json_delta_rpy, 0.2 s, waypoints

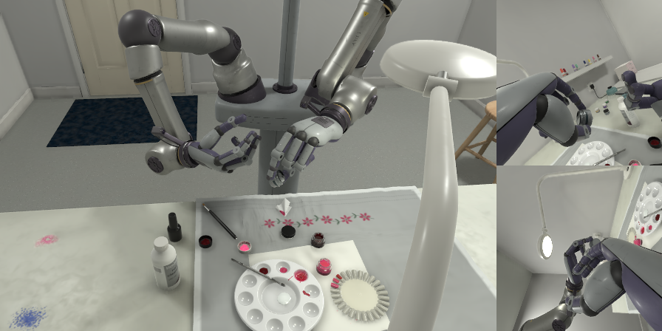R 515 -115 972, -23 75 62, 88 43 -19, 46, tips 16 20 136, 25 83 138, 5 82 138, -11 30 89. L 633 -46 941, 45 -47 -76, -66 39 -64, 5, tips 17 -29 137, 24 -71 138, 5 -32 79, -11 -28 70. Camera 1174 -88 1372, -80 -3 -60, -4 100 1

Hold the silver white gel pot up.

{"right": {"thumb": {"thumb_x": -0.2, "thumb_y": 0.2, "thumb_z": 0.0}, "index": {"index_x": 0.0, "index_y": -0.1, "index_z": 0.1}, "middle": {"middle_x": 0.0, "middle_y": 0.4, "middle_z": -0.3}, "ring": {"ring_x": 0.0, "ring_y": 0.5, "ring_z": -0.2}}, "left": {"position": {"x": -44.7, "y": -4.4, "z": 28.9}, "rotation": {"roll": -1.1, "pitch": -5.9, "yaw": 3.3}, "grip": 0.00, "thumb": {"thumb_x": 2.1, "thumb_y": -12.8, "thumb_z": -2.9}, "index": {"index_x": -1.0, "index_y": 12.6, "index_z": -3.8}, "middle": {"middle_x": 0.0, "middle_y": 0.0, "middle_z": 0.4}, "ring": {"ring_x": 0.2, "ring_y": 0.2, "ring_z": 0.4}}}
